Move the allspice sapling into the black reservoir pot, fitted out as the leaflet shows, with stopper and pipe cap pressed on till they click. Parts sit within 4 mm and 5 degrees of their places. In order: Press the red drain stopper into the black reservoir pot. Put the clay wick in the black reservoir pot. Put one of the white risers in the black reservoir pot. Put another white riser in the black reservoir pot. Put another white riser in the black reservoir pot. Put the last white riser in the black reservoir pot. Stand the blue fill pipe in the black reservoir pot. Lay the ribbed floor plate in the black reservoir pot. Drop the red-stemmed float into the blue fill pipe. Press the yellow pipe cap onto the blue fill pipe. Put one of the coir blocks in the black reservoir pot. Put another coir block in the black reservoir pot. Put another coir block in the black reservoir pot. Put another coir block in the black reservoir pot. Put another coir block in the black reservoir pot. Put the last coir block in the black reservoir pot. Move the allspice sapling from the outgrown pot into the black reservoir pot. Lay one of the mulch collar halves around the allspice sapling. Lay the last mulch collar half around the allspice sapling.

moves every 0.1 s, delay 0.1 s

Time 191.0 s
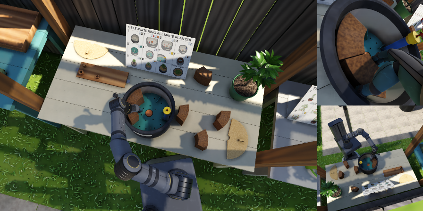C573 R460805331473596493593528523060t513505604i520578605m505577606e469726255

R500488500t499495500i500498500m500499500
R500472500t499493500i500499500m500499500
R502453501500497501500t499488499i500504500m500503500
R504439501501494501500t500487499
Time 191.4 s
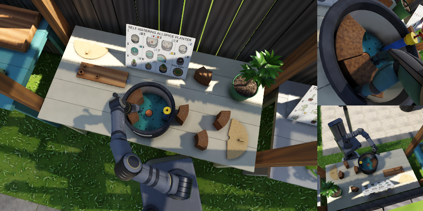C573 R460800332473596493593528523062t512503605i520577605m505578606e471723254

R512434504501487501500t500487498
R523435506501479500500t500499500
R535446510501472500500t500504501
R544460512502467500500t500505501
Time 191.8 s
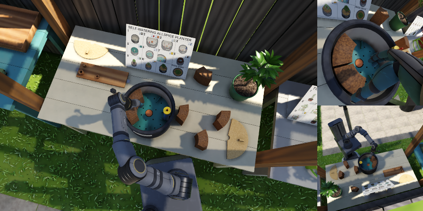C573 R464779333473596490588528539077t512492604i520582605m505581606e479712251

R550476514502465501500
R554488515502464501500t500502500
R556497516502464501500
R556502516502463501500
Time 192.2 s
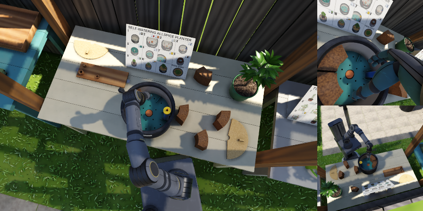C573 R480771337478596482565528570072t513497605i520582605m505581606e492702250

R556505514502463501500
R556507511502463502500
R557507507502464502500
R557507503502464502500
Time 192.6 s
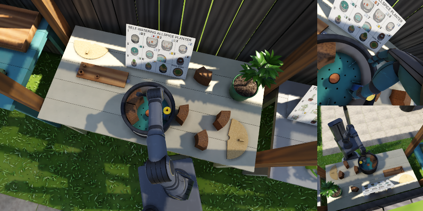C573 R499773342485596476530528591072t513497605i520582605m505581606e505697254

R556508497501464502500
R556508492501463502500
R554509485501463502500
R552508480501463502500
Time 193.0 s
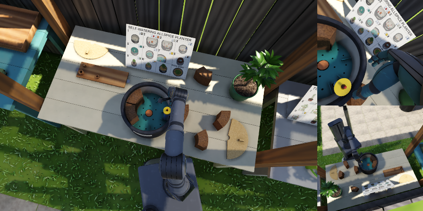C573 R518776341494596472490527596072t513497605i520582605m505581606e515696257

R549508473500463502500
R546508468500463502500
R542508463499463502500
R538507459499463502500
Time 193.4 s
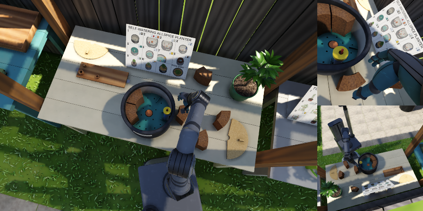C573 R534779332503596472452526584072t513497605i520582605m505581606e521696259

R536507456499463502500
R534507454499463502500
R533508454498463502500
R533510454498463501500
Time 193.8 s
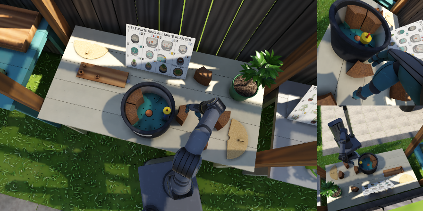C573 R547781318513596475421525556072t513497605i520582605m505581606e525696259

R532517455497463501500e506504511
R531526456497464501500e505506516
R527540462497468500500
R521552470498474500500
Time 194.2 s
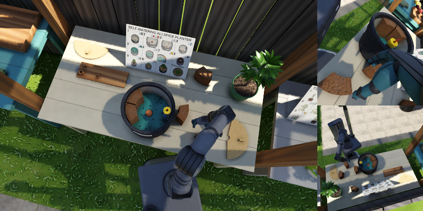C573 R558787303520596480405524519072t513497605i520582605m505581606e527698263

R514554481498482500500
R507548490499490500500
R503533496
hold
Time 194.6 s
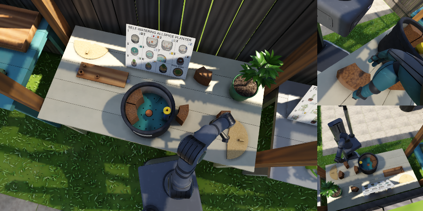C573 R562804297524595482403524499072t513497605i520582605m505581606e530704273

hold
hold
hold
R499510500
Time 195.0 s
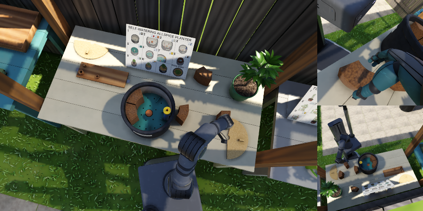C573 R563807296524595483403524499072t513497605i520582605m505581606e530704273

R499520500
R499528500
R500529500
R500526500e503515516
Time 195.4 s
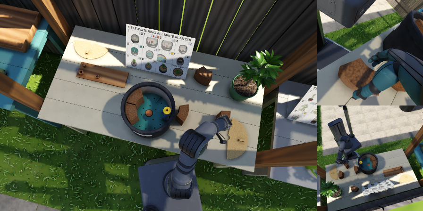C573 R562815296524595482403524499072t513497605i520582605m505581606e531708278

R500522500t500502500i500498500m500498500
R500515501t500504500i500496500m500496500
R500508501t500504500i500496500
Rt500504500i500496500m500496500
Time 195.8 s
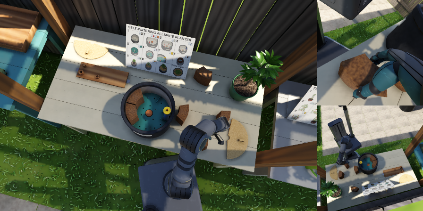C573 R562821296524595482403524499066t513500605i520578605m505578606e532711281

R500501500t500504500i500496500m500495500
Rt500504500i500496500
Rt500504500i500496500m500495500
Rt500504500i500496500m500500499
Rt500501500i499500500
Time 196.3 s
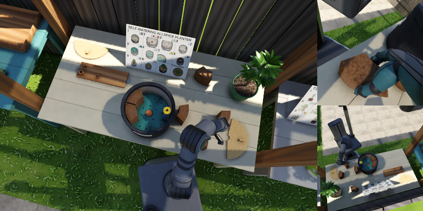C573 R562821296524595483403524499058t513504605i520574605m505575605e532712282

Rt501513500i499494500m500494499
Rt501526497i499488499m500486498
Rt502535493i499482498m500482497
Rt502533493
Rt503534492i499481498m500481496
hold
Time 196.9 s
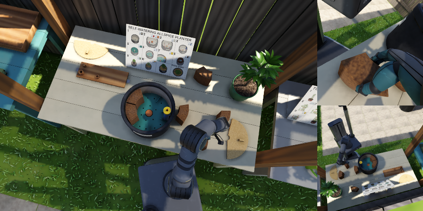C573 R562821296524596483403524499053t513508605i520573605m506573605e532712282

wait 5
R500501500
hold
hold
R500487500
R500474500
R500466500
R500467500
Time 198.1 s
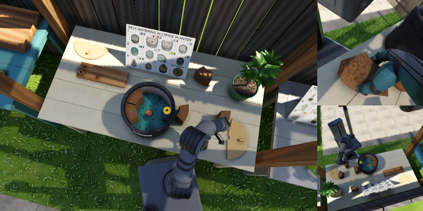C573 R562815296524595483403524499053t513508605i520573605m506573605e531708278

R500478500
R500488500
hold
hold
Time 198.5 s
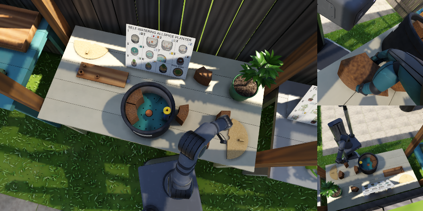C573 R562809296524595483403525499053t513508605i520573605m506573605e530705275

hold
B500499500
B497492496
B492483491
B490478488
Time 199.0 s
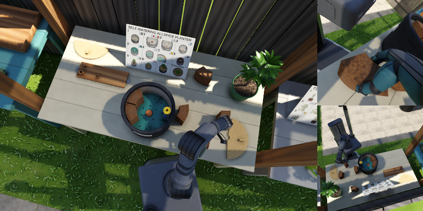C573 R564809296525595482403525500053t513508605i520573605m506573605e534705274

B493483491
hold
hold
hold
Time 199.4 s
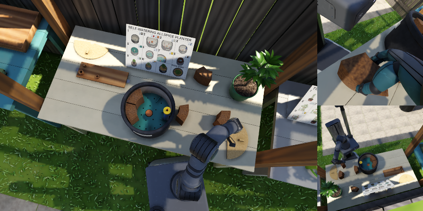C573 R573809293524595482403524502053t513508605i520573605m506573605e539705273

hold
hold
R499484501500501500500
R496467503500504500500
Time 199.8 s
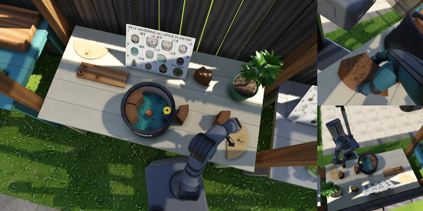C573 R572809293524595482403525502053t513508605i520573605m506573605e539705272

R488451508500509500500
R479444513500516500500
R468446521500523500500
R459451527499528500500
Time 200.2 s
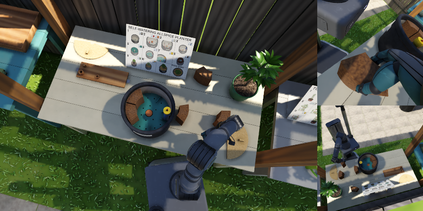C573 R568794296522595480404525513053t513508605i520573605m506573605e536698260

R453458531499531500500
R449462533499532500500
R447465532500533500500
R446465531500533500500
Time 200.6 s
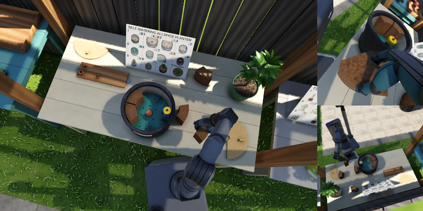C573 R552780306515595473414526545053t513508605i520573605m506573605e534694248

R445465528500533500500
R444465525500533500500
R442465521500534500500
R441464517500534501500
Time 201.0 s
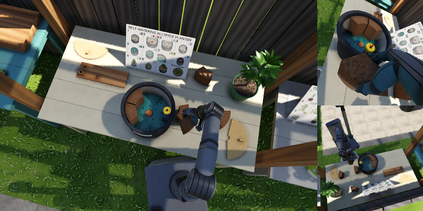C573 R533769314505595469437527573053t513508605i520573605m506573605e535692238

R440464512500534501500
R439464508500533501500
R439464504500533500500
R438465500500533500500
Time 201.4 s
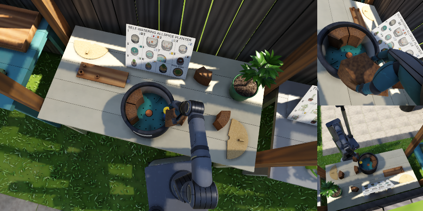C573 R513757318493595469469527591053t513508605i520573605m506573605e535692232

R438467497499533500500
R437472495499533501500
R437486494500533501500
R439504494500531501500
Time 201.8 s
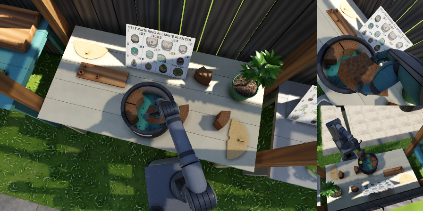C573 R492747317482595473504528596053t513508605i520573605m506573605e532692233

R451529495500526501500t504533492m498481497
R466547497500520501500
R482551498500513501500
R493543499
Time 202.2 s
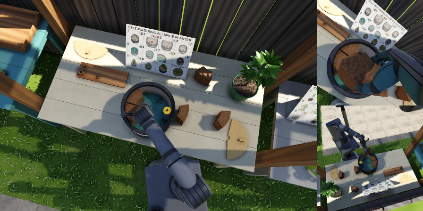C573 R475756315475595479531528591052t515508605i520573605m504573605e528692238

R499526500
hold
Rt500533492
R501500501
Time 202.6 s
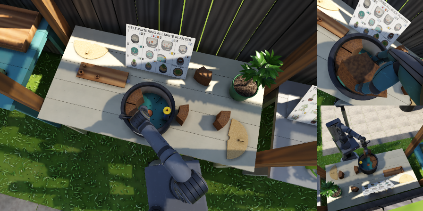C573 R474765315474595480534528590052t515508605i520573605m504573606e527693240

hold
hold
hold
hold
R501499501
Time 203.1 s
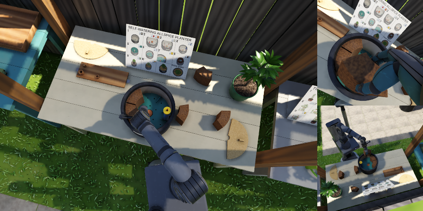C573 R474765315474595480534528590052t514508605i520573605m504573606e527693240

hold
Rt500533492m501481496
hold
R501499501
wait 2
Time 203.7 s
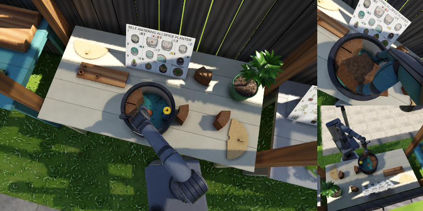C573 R474765315474595480534528590052t512508604i520573605m505573606e527693240

R503508501500499500500
R504519502
R504533502
R502542501
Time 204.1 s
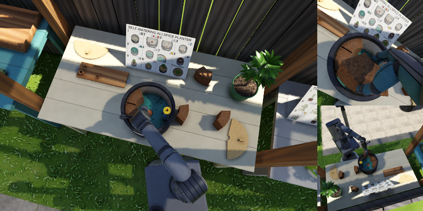C573 R475769315474595480534528590052t512508604i520572605m505573606e526693241

R501547500
R500549500
R501548500
R501544499
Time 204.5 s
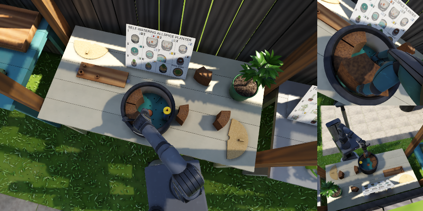C573 R475785315474595480533528590052t511508604i520572605m505573606e522694247

R501538499t504533493
R500530499
R500519499
hold
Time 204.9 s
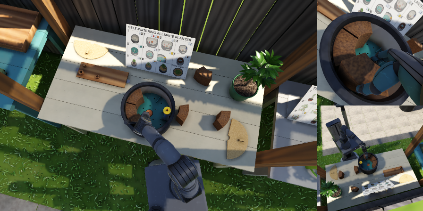C573 R475797315474595480533528590052t512508605i520572605m505573606e519696253

hold
hold
hold
R501500501
R501502501
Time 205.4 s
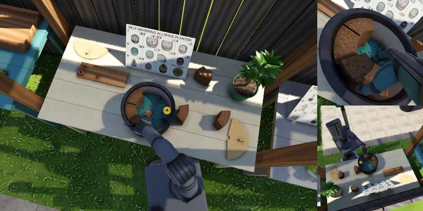C573 R475799315474595480533528590052t513508605i520572605m505573606e519696253

R501505500
R501506500
R501507500
R501506500
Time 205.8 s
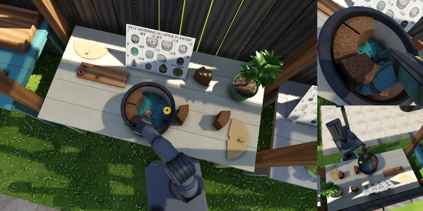C573 R475801315474595480534528590052t513508605i520572605m505573606e518697254

R501506500
R501506500
R501506501
R501506501
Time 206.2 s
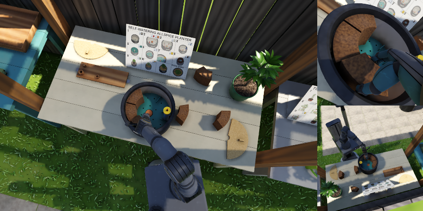C573 R475803315474595480533528590052t513508605i520572605m505573606e517697255

R501506501
R501506500
R501506500
R500506500
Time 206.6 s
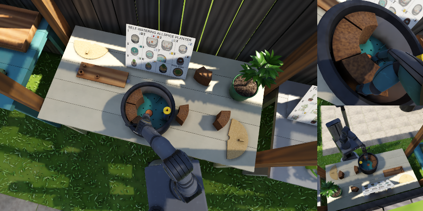C573 R475805315474595480533528590052t513508605i520572605m505573606e516698256

R501505500
R501499500
hold
hold
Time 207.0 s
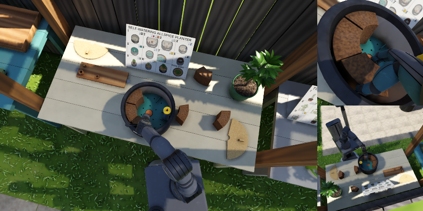C573 R475805315474595481533528590053t513508605i520572605m506573605e515698256

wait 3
Rt501523497i499488499m499488498
Rt500505500i500497500m500497500
Rt500499500i500501500m500501500
Rt500499500i500501500m500501500
Rt500499500i500502500m500502500
Rt500498500i500502500m500502500
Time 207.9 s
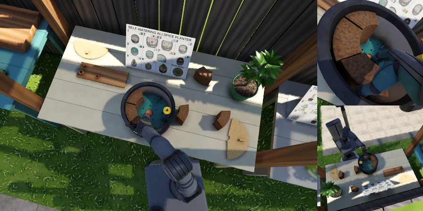C573 R475805315474595480533528590057t513505605i521574605m505575606e516698256

R501495500t500492500i500506500m500506500
R501481500500499500500t500488499i500509500m500509500
R501465501500498500500t499487499i499506500m500506500
R502448502501493501500t499487498i499502500m500502499
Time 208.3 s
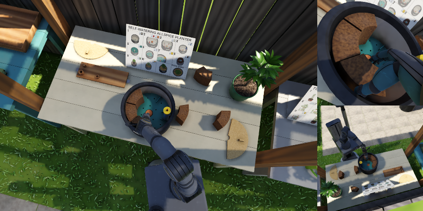C573 R475801315474595480533528590068t513503605i521583605m506583606e518697254

R507439505501487502500t499487498
R516439513501478504500t500492498i500499500
R527448524500472505500t500502500
R538466535500468506500t500505501
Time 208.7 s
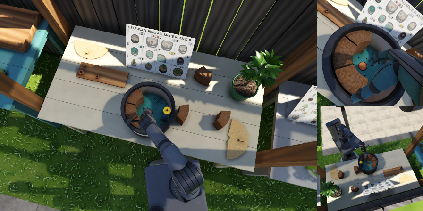C573 R479782318476594476514528595078t513492604i520582605m505582605e525693245

R546483542501466507500t500505501
R551499544501465507500
R554508543501465507500
R556513538500465507500
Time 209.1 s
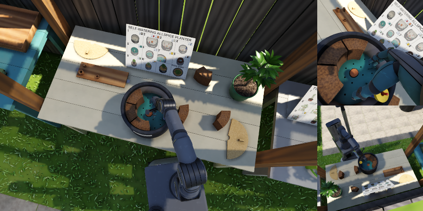C573 R495779332480592467475528593073t513496604i520582605m505582605e528695254

R559515531499465507500
R562516524499465507500
R564516516498466506500
R566515509497466505500
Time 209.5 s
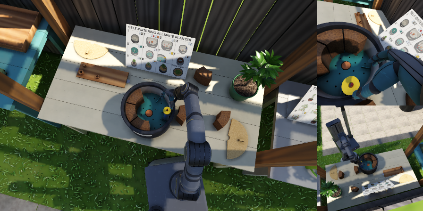C573 R515784341488590459439526575073t513497605i520582605m505582605e536704271

R566515502496466505500
R567515498496466505500
R564518496496468504500
R557527495496472503500
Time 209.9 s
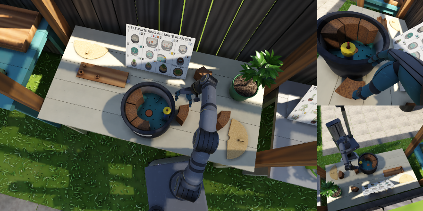C573 R537789342500588453414524545073t513497605i520582605m505582605e546716282

R543536495496478502500
R517540494
R492536492499494500500
R472523490
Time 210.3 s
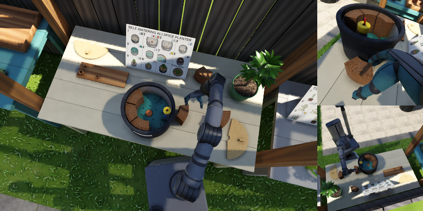C573 R546801340508586450407524527073t513497605i520582605m505582605e550726288

R465514489
R469511491
R478513494
R488511497
